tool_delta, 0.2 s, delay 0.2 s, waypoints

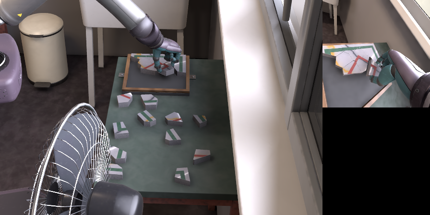R 24 996 1549, 2 100 2, 78 -2 63, 25, tips 15 20 124, 15 76 125, 7 45 63, -10 43 56, -22 42 51. Base. Camera 1052, 1 60 80, 100 -1 0

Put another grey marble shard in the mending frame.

R501499515500500500484t502517497i502483497m500499500r500500500l501499501 B500500500
